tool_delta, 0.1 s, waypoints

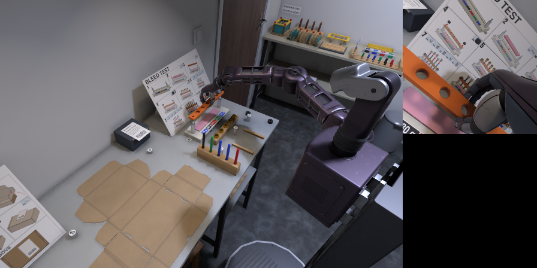R 49 711 980, 0 100 0, -83 0 55, 28, tips 13 18 105, 20 58 106, 6 59 106, -8 34 48, -18 34 44. Base. Camera 843, 2 69 73, 100 -3 0

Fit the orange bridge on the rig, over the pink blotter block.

R500499506500500501485t501510498i499495499m500496499r500500500l501499501 B500500500
